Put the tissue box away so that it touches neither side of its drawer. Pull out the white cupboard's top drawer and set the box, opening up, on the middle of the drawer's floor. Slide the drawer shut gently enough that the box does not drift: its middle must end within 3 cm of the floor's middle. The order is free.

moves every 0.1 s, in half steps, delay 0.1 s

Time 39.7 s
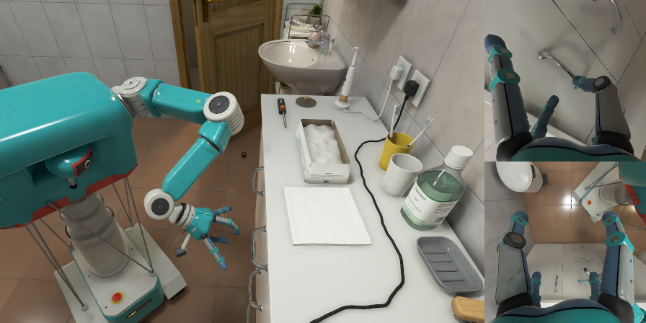C540 R381593320500600500574500567126t500427623i572500623m500572623r428500623e318561292 L497662363582558497442582502034t500524623i594500611m500476623r406500610e492597415

hold
hold
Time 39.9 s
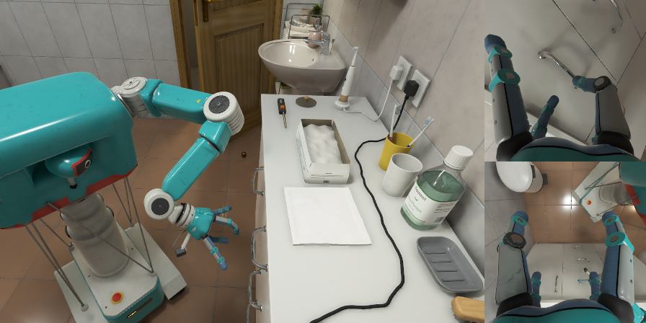C540 R381593320500600500574500567126t500427623i572500623m500572623r428500623e318561292 L497662363582558497442582502034t500524623i594500611m500476623r406500610e492597416

R498496500
hold
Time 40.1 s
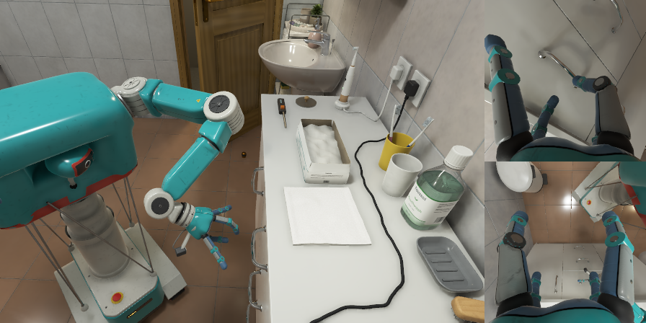C540 R381593320500600500574500567126t500427623i572500623m500572623r428500623e318561292 L497662363582558497442582502034t500524623i594500611m500476623r406500610e492597416

L500498502
R498498502 L506504501
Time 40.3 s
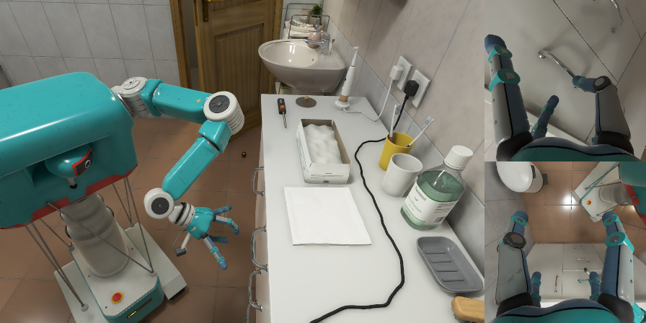C540 R381593320500600500574500567126t500427623i572500623m500572623r428500623e318561292 L497662363582558497442582502034t500524623i594500611m500476623r406500610e492597416

L516512500
L531524499
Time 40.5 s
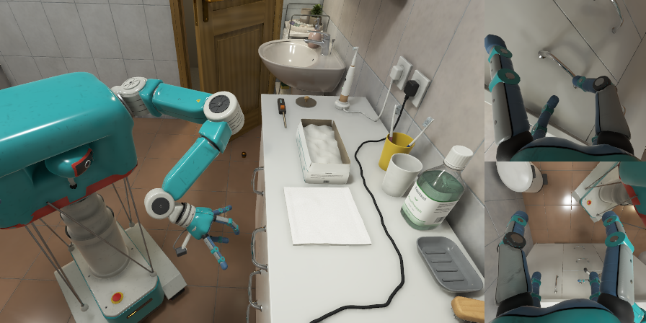C540 R381593320500600500574500567126t500427623i572500623m500572623r428500623e318561292 L498663363582558497442582502034t500524623i594500611m500476623r406500610e492598416

L541534499500498500500
L543534499
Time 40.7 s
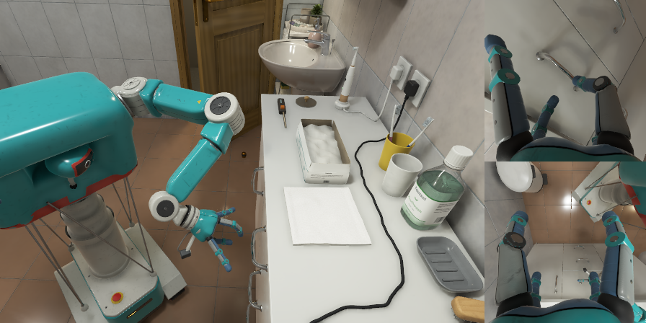C540 R381593320500600500574500567126t500427623i572500623m500572623r428500623e318561292 L502666363582558497442582502034t500524623i594500611m500476623r406500610e493600417

L541532499
L539530500
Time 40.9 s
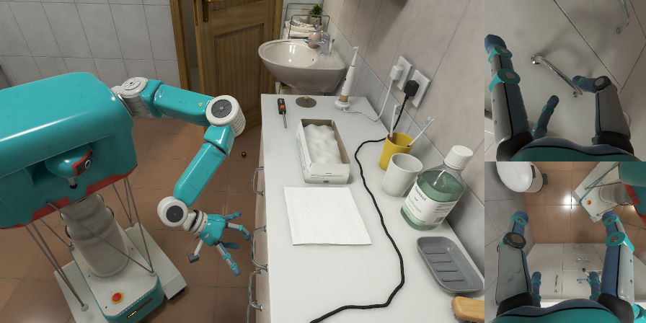C540 R381593320500600500574500567126t500427623i572500623m500572623r428500623e318561292 L506670362582558498442582502034t500524623i594500611m500476623r406500610e493602418

L533530501
L522532499
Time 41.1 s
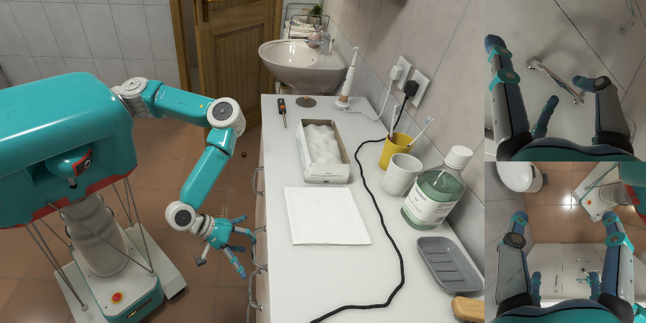C540 R381593320500600500574500567126t500427623i572500623m500572623r428500623e318561292 L511674362582558498442582502034t500524623i594500611m500476623r406500610e494604419

L512534499
L506530501
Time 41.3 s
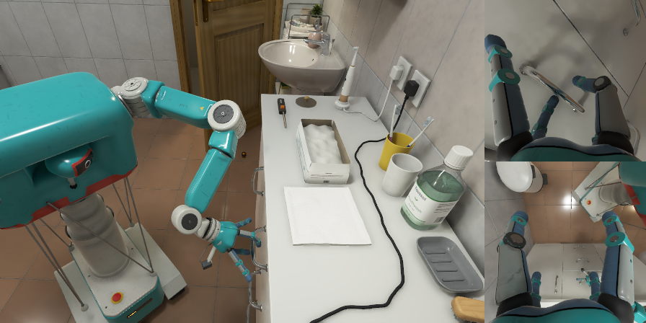C540 R381593320500600500574500567126t500427623i572500623m500572623r428500623e318561292 L513678362582558498442582502034t500524623i594500611m500476623r406500610e493606418

L500522502
L488512503498500500500
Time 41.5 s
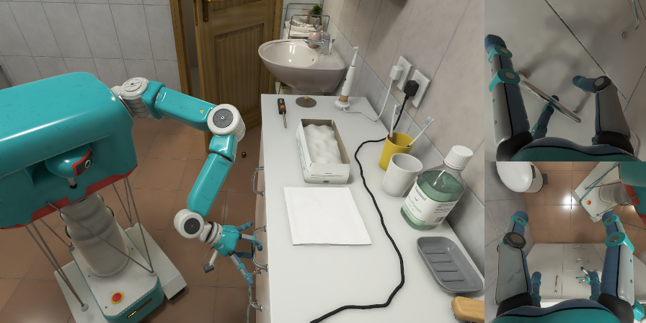C540 R381593320500600500574500567126t500427623i572500623m500572623r428500623e318561292 L513681362582558498442582502034t500524623i594500611m500476623r406500610e493608418

L478500501
L466496502500500502500
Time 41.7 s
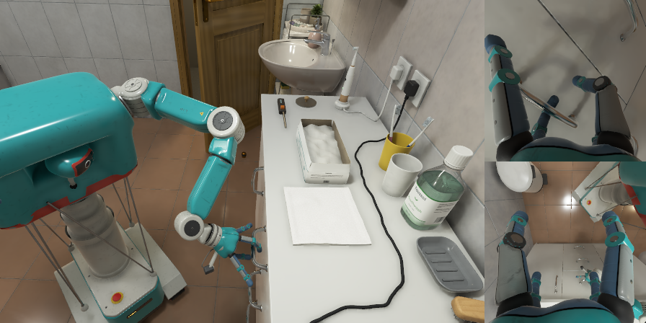C540 R381593320500600500574500567126t500427623i572500623m500572623r428500623e318561292 L512683362582558497442582502034t500524623i594500611m500476623r406500610e493609417

L453496502
L433496503499500504500m500505499
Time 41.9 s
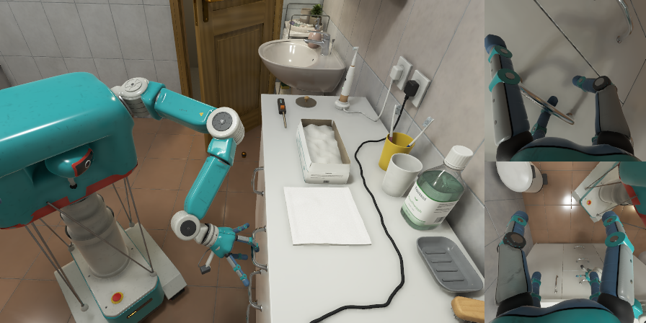C540 R381593320500600500574500567126t500427623i572500623m500572623r428500623e318561292 L509683362581558498442581502040t500524623i594500611m500470625r406500610e492609416

L413494503499500504500m500509498
L400496502501500504500m500511497
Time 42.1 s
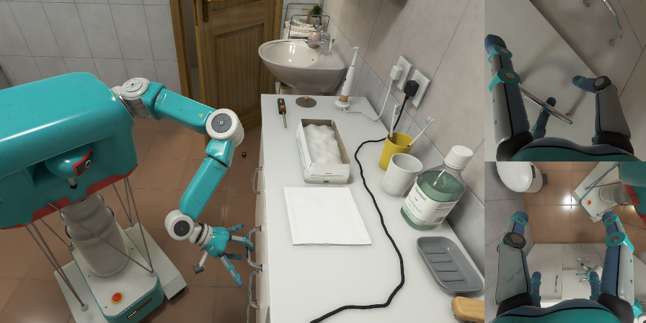C540 R381593320500600500574500567126t500427623i572500623m500572623r428500623e318561292 L502683363580560498440580501041t500524623i594500611m500469625r406500610e491610414

L396498503501500506500m500511497e468498448
L394496503499502506500i503500497m500511497e460482439
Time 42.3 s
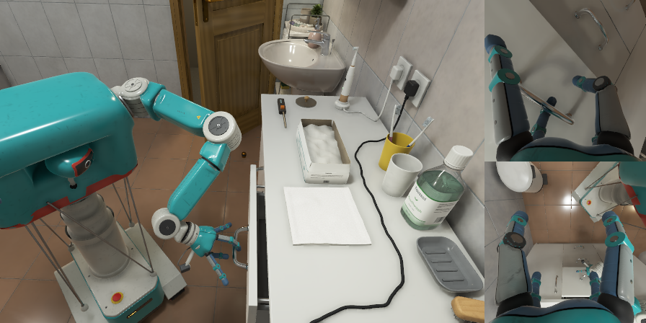C540 R381593320500600500574500567126t500427623i572500623m500572623r428500623e318561292 L491683363579562498438579501040t500524623i594500611m500471624r406500610e488610409

L394496503501502506500m500512497e447474430
L394498503501500506500i502500498m500512496e439468428
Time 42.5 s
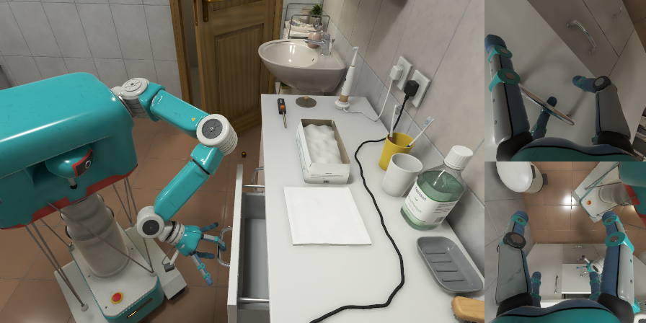C540 R381593320500600500574500567126t500427623i572500623m500572623r428500623e318561292 L481682363577563497437577502039t500524623i594500610m500472624r406500610e483607402

L395498505501500506500m500512496e433474431
L395498505501500506500m500512496e428482436
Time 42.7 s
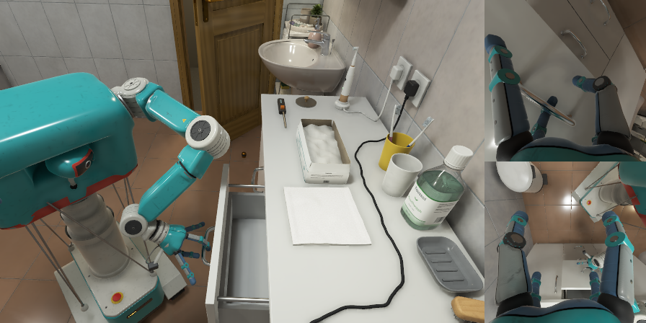C540 R381593320500600500574500567126t500427623i572500623m500572623r428500623e318561292 L470682363576565497435576502037t500524623i594500611m500474624r406500610e477603395

L397500505501500506500e423484439
L400500504501500506500i502500498m500511497e425486447
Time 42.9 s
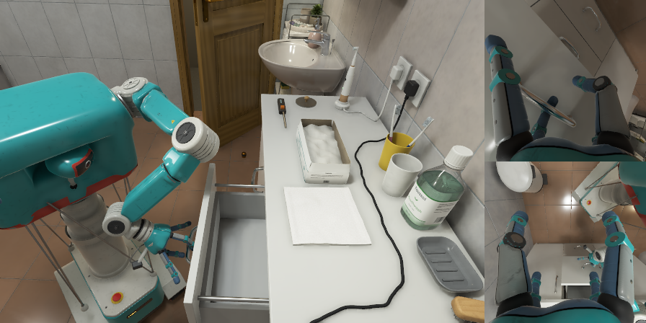C540 R381593320500600500574500567126t500427623i572500623m500572623r428500623e318561292 L459682364575566497434575502035t500524623i593500611m500475623r406500610e469601389

L409498504501500506500e433490458
L425498502501500506500m500511497e439490466
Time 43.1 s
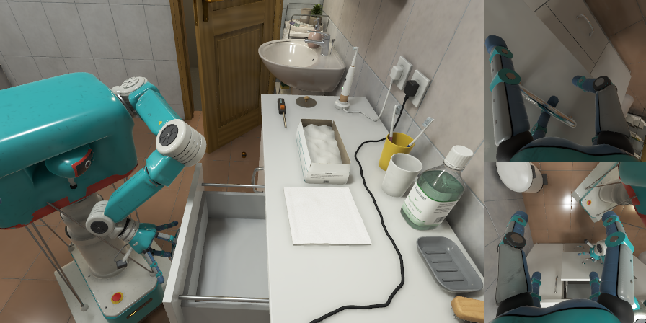C540 R381593320500600500574500567126t500427623i572500623m500572623r428500623e318562292 L449682364573568497432574502035t500524623i593500611m500476623r405500610e462600384

L439500503i502500498e449496474
L445500502501500504500
